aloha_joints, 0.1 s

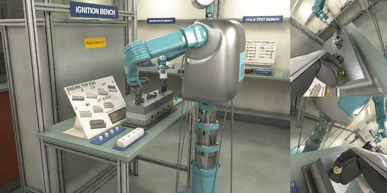R joints 75 49 -100 94 116 -59 -86, 371 -187 153, 0 0 -100, -43 90 0, 29, tips 16 25 124, 24 69 126, 7 69 125. L joints 72 60 -102 114 78 -32 -16, 372 183 154, -1 1 -100, -37 93 1, 29, tips 15 -25 125, 24 -69 125, 7 -69 125. Torso joints 451. Base. Camera -383 1492 572, 46 -85 -25, -88 -47 0
[1.258, 1.050, -1.780, 1.987, 1.359, -0.564, -0.282, 0.30, 0.015, -0.025, 0.125, 0.024, -0.069, 0.125, 0.007, -0.069, 0.125, 1.300, 0.854, -1.744, 1.642, 2.031, -1.024, -1.494, 0.30, 0.016, 0.025, 0.124, 0.024, 0.069, 0.126, 0.007, 0.069, 0.125, 0.451, 0.000, 0.000, 0.000]

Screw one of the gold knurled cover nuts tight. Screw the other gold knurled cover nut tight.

[1.014, 1.080, -1.537, 2.107, 0.862, -0.688, 0.338, 0.30, 0.015, -0.025, 0.125, 0.024, -0.068, 0.125, 0.007, -0.068, 0.125, 1.319, 0.745, -1.746, 1.530, 2.043, -1.231, -1.745, 0.30, 0.016, 0.024, 0.124, 0.024, 0.069, 0.126, 0.006, 0.069, 0.125, 0.451, 0.000, 0.000, 0.000]
